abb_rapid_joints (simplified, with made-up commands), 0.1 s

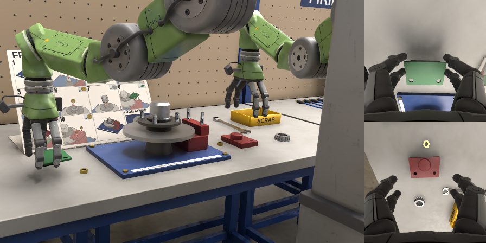R joints 13 3 38 68 126 140 114, 517 -302 112, 0 0 -100, 100 -3 0, 115, tips 19 -66 147, 18 65 147, -18 65 146, -18 -66 147. L joints 16 1 46 48 39 -117 -158, 519 326 49, 0 0 -100, 100 -2 0, 74, tips 18 45 147, 18 -45 147, -18 -51 146, -18 51 146. Torso joints 842. Base. Camera -394 571 364, 80 -55 -24, -56 -83 5
T_ROB_R: MoveAbsJ [13.4,2.7,38.5,68.1,125.9,140.0,114.1], v10, fine, tool0;
T_ROB_R: g_MoveTo 114.7;
T_ROB_R: Set_thumb [18.6,-65.8,146.7];
T_ROB_R: Set_index [18.4,64.9,146.9];
T_ROB_R: Set_middle [-18.4,65.4,146.4];
T_ROB_R: Set_ring [-18.4,-65.8,146.7];
T_ROB_L: MoveAbsJ [16.4,0.6,46.0,48.4,39.1,-116.8,-158.1], v10, fine, tool0;
T_ROB_L: g_MoveTo 73.8;
T_ROB_L: Set_thumb [18.4,44.7,146.8];
T_ROB_L: Set_index [18.4,-45.1,146.6];
T_ROB_L: Set_middle [-18.4,-50.6,146.2];
T_ROB_L: Set_ring [-18.4,50.7,146.3];
Set_torso [842.3];
Set_base [0.0,0.0,0.0];

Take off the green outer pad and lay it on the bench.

T_ROB_R: g_MoveTo 115.0;
T_ROB_R: Set_thumb [18.6,-66.0,147.1];
T_ROB_R: Set_index [18.4,65.2,146.8];
T_ROB_R: Set_middle [-18.4,64.7,147.2];
T_ROB_R: Set_ring [-18.4,-66.4,146.6];
T_ROB_L: MoveAbsJ [16.5,1.0,45.1,48.2,38.6,-115.7,-158.8], v40, fine, tool0;
T_ROB_L: g_MoveTo 73.4;
T_ROB_L: Set_thumb [18.4,45.5,147.0];
T_ROB_L: Set_index [18.4,-44.6,146.7];
T_ROB_L: Set_middle [-18.4,-5.8,138.2];
T_ROB_L: Set_ring [-18.4,5.7,138.2];
